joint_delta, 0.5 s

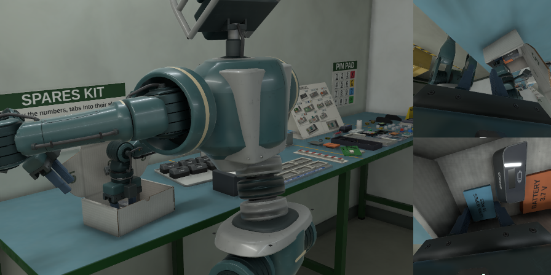R joints 62 9 -88 89 -118 88 -96, 389 36 823, 0 0 -100, -5 -100 0, 53. L joints 80 62 -85 100 120 -81 70, 403 217 984, -27 -52 -81, 62 -74 26, 36. Torso joints 424. Base. Camera -517 907 1346, 56 -80 -22, -82 -57 -2

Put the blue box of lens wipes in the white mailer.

R512503509516512516507513 L484496506465541507512523 B500500500
